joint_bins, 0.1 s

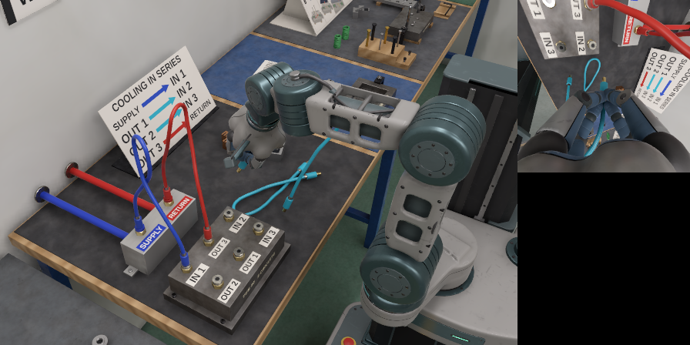R joints 16 75 -9 114 26 51 22, 114 -408 1092, -27 -35 -90, -66 -61 44, 1, tips 0 -6 159, 10 0 162, 0 14 154, -15 0 155. Torso joints 583. Base. Camera 836 32 1833, -63 -36 -69, -50 87 0

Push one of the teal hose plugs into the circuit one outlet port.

125 125 128 129 132 124 101 0 128 129 127 127 128 127 128 127 128 129 128 127 128 128 128 128
